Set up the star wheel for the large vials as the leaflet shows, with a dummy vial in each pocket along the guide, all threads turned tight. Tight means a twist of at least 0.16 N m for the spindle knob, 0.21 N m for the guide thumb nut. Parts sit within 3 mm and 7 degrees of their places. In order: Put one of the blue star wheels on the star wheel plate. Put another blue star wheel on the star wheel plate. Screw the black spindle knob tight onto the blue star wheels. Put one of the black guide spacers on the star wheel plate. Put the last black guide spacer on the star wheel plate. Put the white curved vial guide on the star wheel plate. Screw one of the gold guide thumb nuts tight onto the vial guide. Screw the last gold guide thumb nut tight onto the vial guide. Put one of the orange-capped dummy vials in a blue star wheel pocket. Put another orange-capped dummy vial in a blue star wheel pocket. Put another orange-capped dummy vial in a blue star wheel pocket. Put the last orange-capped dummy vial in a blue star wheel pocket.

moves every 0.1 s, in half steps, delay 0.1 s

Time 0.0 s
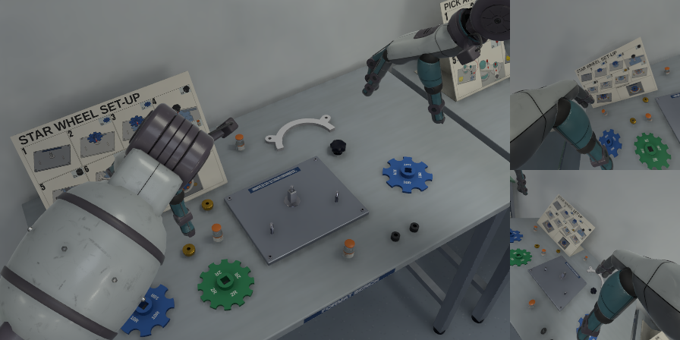C546 R562650433499600499426500567119t521486652i530630654m506630655e660665375 L452658382500600500574500433119t522514652i530370654m506370654e420634264

hold
Ri499500500m500498500
Ri497500500m500476498
Ri494500500m501446482
Ri493500499m502433454
Rm502451448
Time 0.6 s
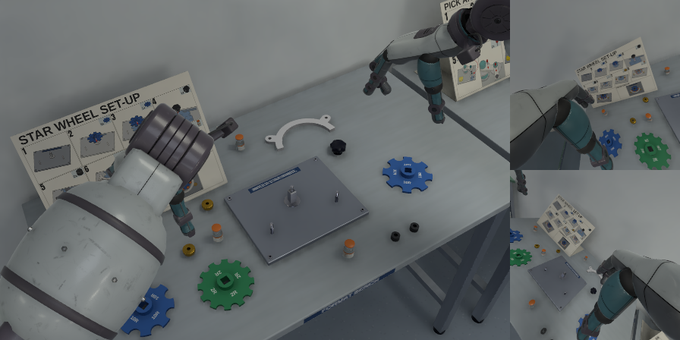C546 R562650433499600499426500567102t521486652i525629653m506589645e660665375 L452658382500600500574500433119t522514652i530370654m506370654e420634264

Rm502479463
hold
Rm501498492
Ri499499500m500499494
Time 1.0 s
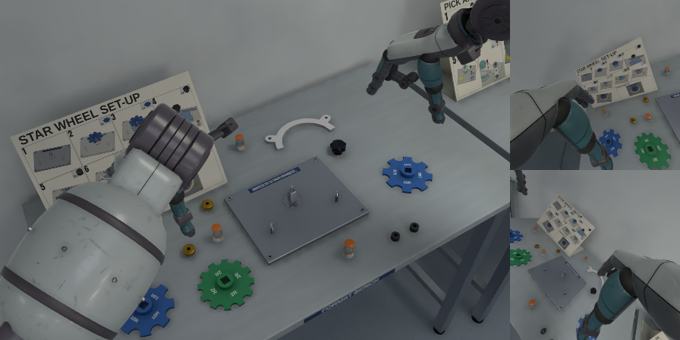C546 R562650433499600499426500567083t521486652i522625654m508555599e660665375 L452658382500600500574500433119t522514652i530370654m506370654e420634264

R491506496t500503501i499496500 L493500492
R475512489500498500500t500507501i500493500 L482500480
R453524481500496500500t500510501i500493499 L464500463
R432534472500494500500t500511501i500493499 L447500445
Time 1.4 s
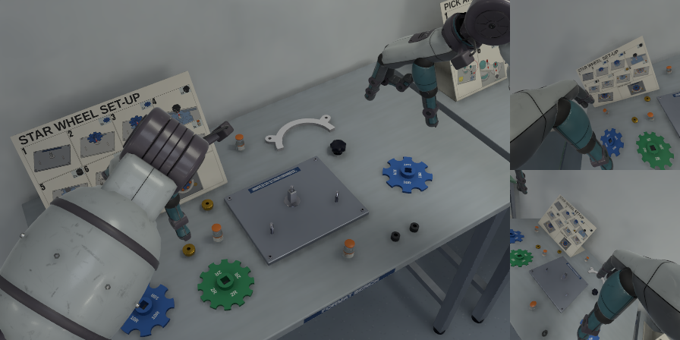C546 R558652432499600499425500566074t522491653i521617656m508554593e660665374 L449658380500600500574500433119t522514652i530370654m506370654e419635262

R417540466500492500500t500510500i500493499 L435500436e460506428
R412542462500492500500t500510500i500492500 L432500430
R412544462500492500500t500511500i500490500 L433500428
R413544463501492502500t500511500i500489500 L433500429
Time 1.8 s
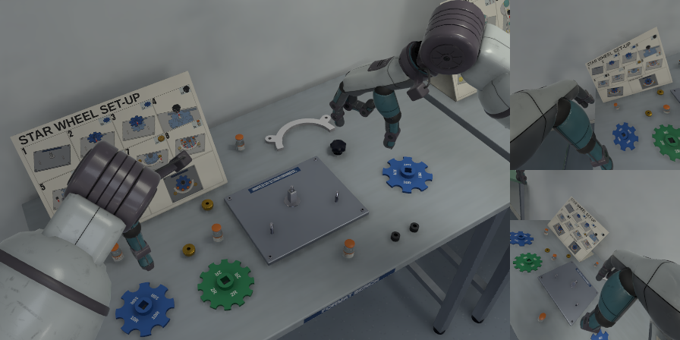C546 R540661424500600499421501562056t522504653i522608655m508554593e658656374 L435658365500600500574500433119t522514652i530370654m506370654e410637248

R412546464501492502500t500511500i500489500 L432500430e470512421
R412546464499492503500t500510500i500495500 L432500430e475508422
R411544463499492503500t500510500i500495500 L432500430e477512421
R411544463499492503500t500501500i500496500 L432500430
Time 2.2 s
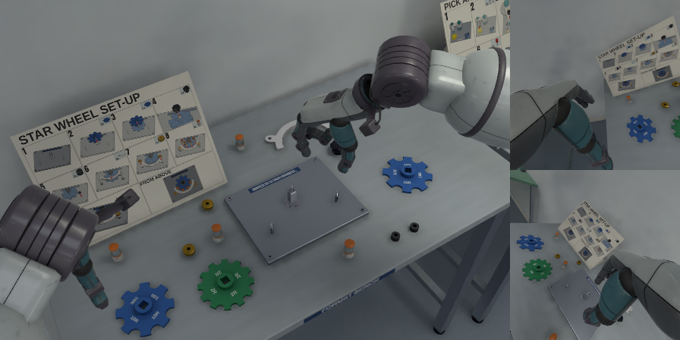C546 R521671416501600499418501557038t522517653i522597655m508554593e653640374 L420658350500600500574500433119t522514652i530370654m506370654e403641230

R412544464501492502500t500509499i501486498m500500497 L434500431
R413546463501492502500t500500499i500498500m500501500 L439502435498498501500
R411544463499492503500t500501500i500499500 L448500447
R412544464500492504500t500499501i499506501 L458500457e495506455
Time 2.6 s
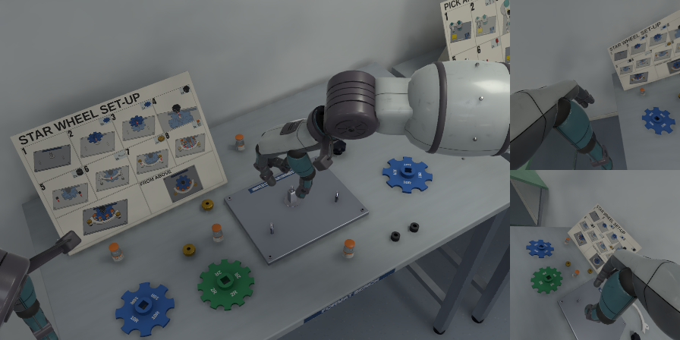C546 R502680408501600500415501552028t522523653i522589654m508554592e640626376 L406658335500600500575500433119t522514652i530370654m506370654e399645214

R412546464499492503500m500500501 L469500469e498502463
R412544464499492503500t500501500 L478500478
R412544464501492502500 L489500488
R412544464501492502500
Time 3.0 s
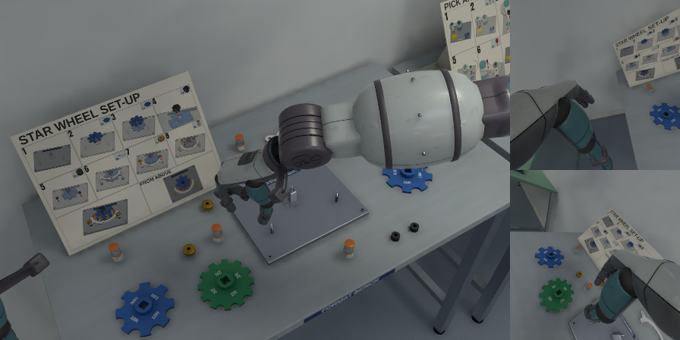C546 R483690401501600499412501547031t521522654i522593655m508554593e621615379 L400658329500600500575500433119t522514652i530370654m506370654e398646206

R412544464501492502500
R412544464500492504500
R411546463500492504500e407500513
R411544463501492502500e412530526
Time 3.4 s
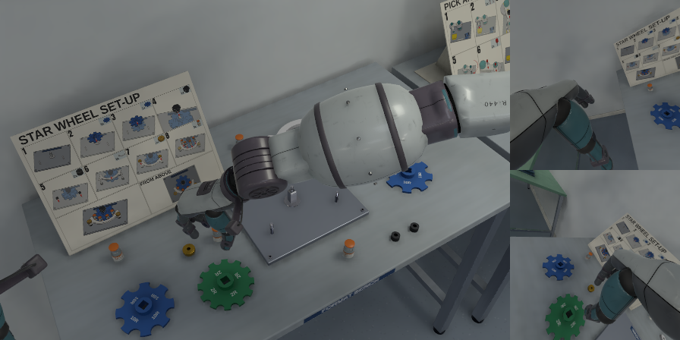C546 R464700393501600500409501542031t521523653i522593655m508554593e600609381 L400658329500600500575500434119t522514652i530370654m506370654e398646206

R413544463501494502500e419554536
R414544465499494503500e421562535
R421540468499492503500e431564532
R433534473501490502500e441562526
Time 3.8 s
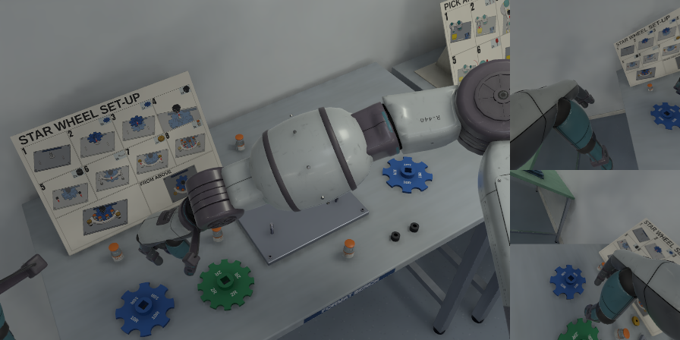C546 R445710385501600499407501537031t522523653i522593655m508554593e580618387 L400658329500600500575500434119t522514652i530370654m506370654e398646206

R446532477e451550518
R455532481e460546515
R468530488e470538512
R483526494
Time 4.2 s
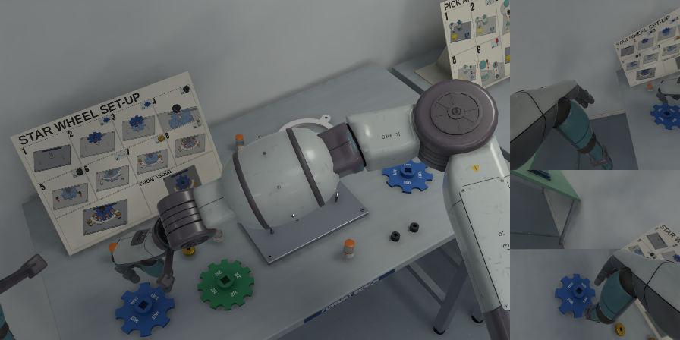C546 R434717380501600500406501533031t522523653i522593655m508554593e568629391 L400658329500600500575500434119t522514652i530370654m506370654e398646206

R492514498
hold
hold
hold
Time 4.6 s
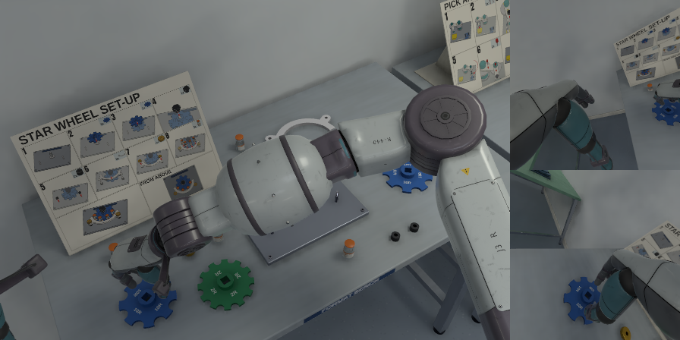C546 R432720380500600500406500533031t521523653i522593655m508554593e566632392 L400658329500600500575500434119t522514652i530370654m506370654e398646206

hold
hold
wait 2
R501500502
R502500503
